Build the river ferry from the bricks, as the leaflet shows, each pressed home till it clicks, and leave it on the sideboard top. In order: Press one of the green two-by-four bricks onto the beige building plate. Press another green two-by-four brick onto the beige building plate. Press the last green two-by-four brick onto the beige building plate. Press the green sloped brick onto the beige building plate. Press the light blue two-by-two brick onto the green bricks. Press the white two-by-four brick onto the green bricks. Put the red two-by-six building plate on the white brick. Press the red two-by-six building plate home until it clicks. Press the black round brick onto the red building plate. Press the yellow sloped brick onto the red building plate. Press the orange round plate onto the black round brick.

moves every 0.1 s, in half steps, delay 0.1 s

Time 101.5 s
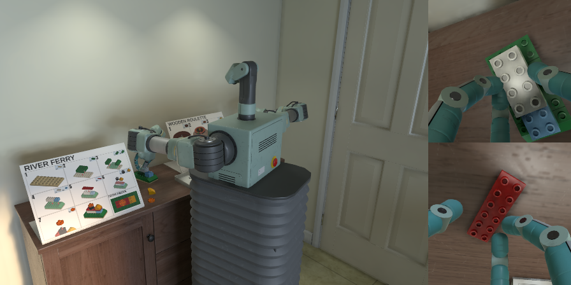C518 R563666710501600499404501471032t500451646i510505647m490506647e610590660 L404662641455585527557504582017t500539646i504498647m495498647e427596555

L501518496
L501514496
hold
hold
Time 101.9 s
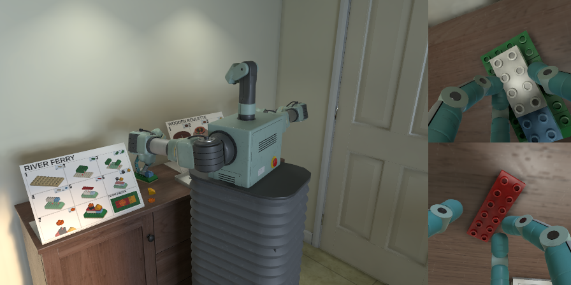C518 R563666710501600499404501471032t500451646i510505647m490506647e610590660 L404665641454585528557504582017t500539646i505498647m495498647e427598555

Lt500470489m536520465
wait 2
L501498496
L501496496
hold
L503498494
L501500496
L501504496
L501506496
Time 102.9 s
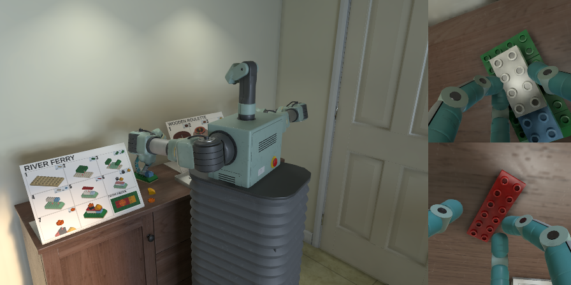C518 R563666710501600499404501471032t500451646i510505647m490506647e610590660 L404665641455585528557504582017t500539646i504498647m495498647e427598555

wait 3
L501508496
L501514496
L501518496
L501522496
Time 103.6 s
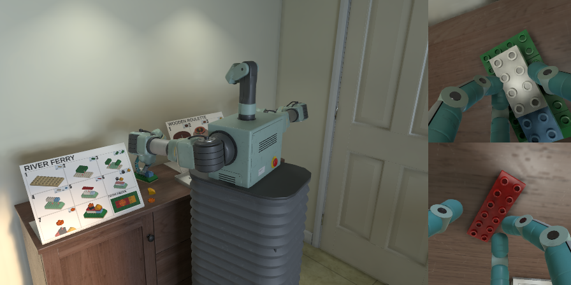C518 R563666710501600499404501471032t500451646i510505647m490506647e610590660 L404666641454584528557503582017t500539646i505498647m495498647e427599555

L501526496
L501530496
L501534496
L501536496
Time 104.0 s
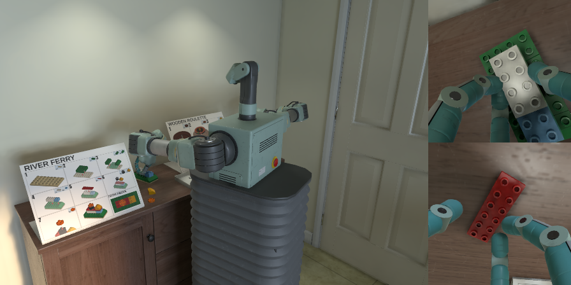C518 R564666710501600500404501471032t500451646i510505647m490506647e609590660 L404667641454584529556502582017t500539646i505498647m496498647e427600555

L501538496
L501542496i464520465
L501548496
L501550496
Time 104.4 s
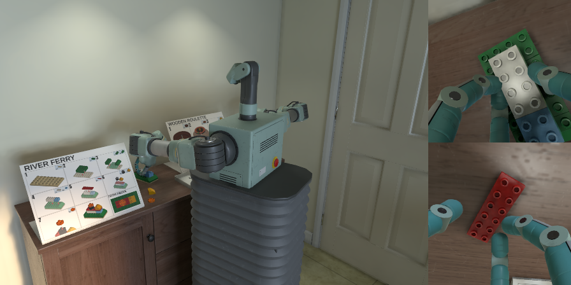C518 R564666709501600500404501471032t500451646i510505647m490506647e609590660 L404667641454584530556502583017t500539645i505498647m496498647e428601555

L499500499499500499500m534520466
L499498499496500499500
hold
hold
